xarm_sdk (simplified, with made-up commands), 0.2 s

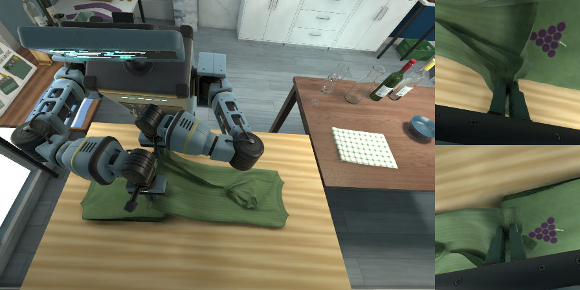R 495 73 194, 11 1 -99, 1 -100 -1, 8. L 315 70 193, -1 0 -100, 0 -100 0, 7. Base. Camera 692 242 890, -52 6 -85, -3 100 9
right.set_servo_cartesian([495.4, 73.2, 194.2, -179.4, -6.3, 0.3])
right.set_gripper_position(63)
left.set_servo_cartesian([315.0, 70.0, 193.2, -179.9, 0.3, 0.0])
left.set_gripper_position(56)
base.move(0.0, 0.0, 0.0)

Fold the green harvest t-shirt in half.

right.set_servo_cartesian([495.5, 72.7, 194.3, -179.4, -6.3, 0.3])
right.set_gripper_position(59)
left.set_servo_cartesian([314.9, 69.6, 193.3, -179.9, 0.3, -0.1])
left.set_gripper_position(39)
base.move(0.0, -8.1, 0.0)
